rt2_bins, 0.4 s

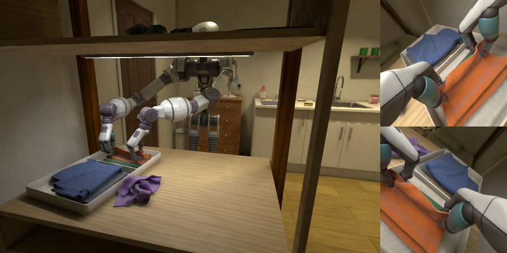R 790 -409 887, -26 3 -97, 97 4 -26, 0, tips 25 50 154, 34 68 155, 6 61 154. L 811 -214 885, -26 4 -96, -87 42 25, 0, tips 21 -49 153, 28 -67 155, 6 -64 155. Base. Camera 1846 365 1383, -93 -25 -27, -25 97 0

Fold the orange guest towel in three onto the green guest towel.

0 128 128 128 128 128 128 167 127 102 132 128 149 130 128 146 129 128 128 128 128 128 128 166 127 154 131 128 108 130 128 111 129 128 128 128
